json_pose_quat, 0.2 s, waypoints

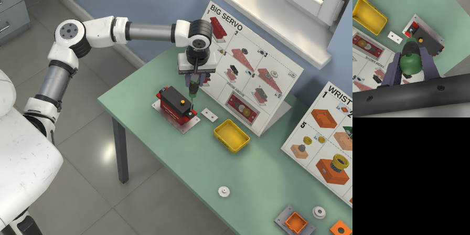R 784 -121 261, 1 0 -100, -73 69 -1, 31. Camera 7 -647 1494, 43 33 -84, 66 -75 5
{"arm": {"position": [0.784, -0.121, 0.261], "rotation": [0.005, -0.396, 0.918, -0.001], "gripper": 0.031}}

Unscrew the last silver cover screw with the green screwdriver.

{"arm": {"position": [0.783, -0.121, 0.261], "rotation": [0.006, -0.162, 0.987, 0.001], "gripper": 0.022}}
